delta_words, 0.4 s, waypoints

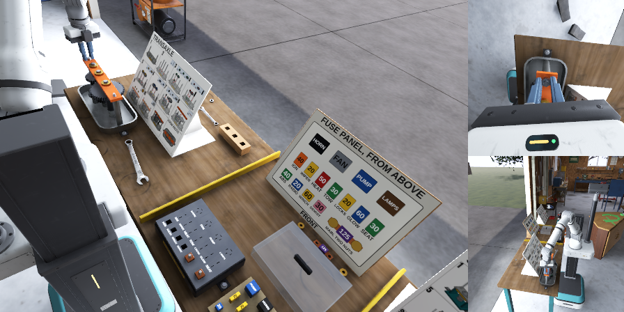R -501 609 1068, -1 100 0, 68 1 73, 16. Base. Camera 774, 9 71 70, 99 -13 0

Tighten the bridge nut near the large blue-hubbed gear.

R right 1 near 1 cw 7 close 16 B500500500
